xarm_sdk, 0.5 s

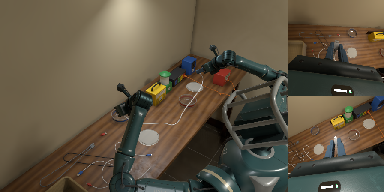R 534 -271 413, 74 0 -67, 0 -100 0, 11. L 538 262 409, 74 0 -68, 0 -100 0, 15. Base. Camera -177 725 1087, 62 -52 -58, -64 -77 0
right.set_servo_cartesian([533.7, -271.2, 413.5, -179.6, -48.0, -0.6])
right.set_gripper_position(84)
left.set_servo_cartesian([538.0, 261.5, 409.0, 179.9, -47.4, -0.1])
left.set_gripper_position(115)
base.move(0.0, 0.0, 0.0)

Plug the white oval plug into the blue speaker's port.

right.set_servo_cartesian([534.6, -272.3, 413.2, -179.4, -47.9, -0.7])
right.set_gripper_position(0)
left.set_servo_cartesian([538.4, 260.6, 409.0, 180.0, -47.4, -0.2])
left.set_gripper_position(0)
base.move(23.1, -29.0, -0.9)
